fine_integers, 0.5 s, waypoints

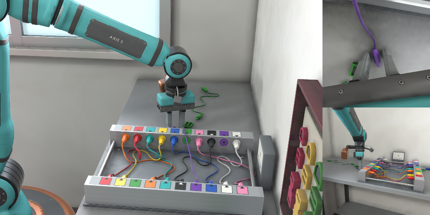R 625 120 14, 0 0 -100, -93 -37 0, 27. Camera 712 -1121 651, -10 91 -41, 99 11 0
62459,11961,1439,-25936,17687,26,2732

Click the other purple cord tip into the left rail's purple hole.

62439,11981,1905,-25924,17704,29,32
